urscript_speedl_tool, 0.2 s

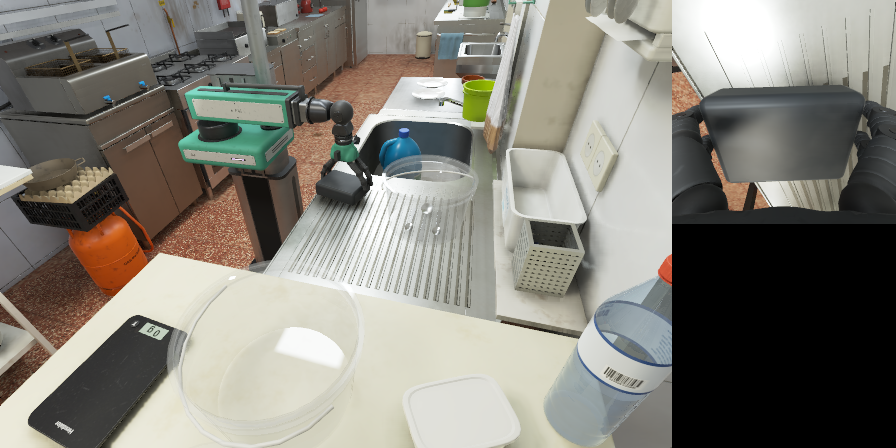R -7 639 1072, 1 100 0, 83 -1 -55, 126, tips 18 -86 138, 18 87 138, -18 87 138, -18 -88 137. Camera 676, -4 61 79, 100 7 0

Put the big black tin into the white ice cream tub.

speedl(in_tool([0.000, 0.000, 0.000, 0.00, 0.00, 0.00]), a=5)
rq_move(0)
set_thumb([0.000, 0.000, 0.000])
set_index([0.000, 0.000, 0.000])
set_middle([0.000, 0.000, 0.000])
set_ring([0.000, 0.000, 0.000])
